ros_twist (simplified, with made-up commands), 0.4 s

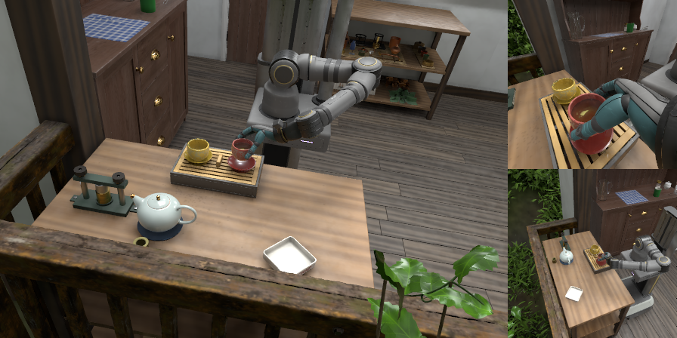R 361 -84 115, 43 -61 -66, -82 -57 -1, 62, tips 13 -2 105, 18 73 106, 3 73 106. Base. Camera 1304 36 768, -79 -7 -61, -15 98 9

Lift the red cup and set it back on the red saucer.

twist: {linear: {x: -0.001, y: 0.000, z: -0.006}, angular: {x: 0.00, y: 0.00, z: 0.00}}
gripper: {position: 0.047}
thumb: {thumb_x: 0.000, thumb_y: 0.000, thumb_z: 0.000}
index: {index_x: 0.000, index_y: 0.000, index_z: 0.000}
middle: {middle_x: 0.000, middle_y: 0.000, middle_z: 0.000}
cmd_vel: {linear: {x: 0.000, y: 0.000}, angular: {z: 0.000}}
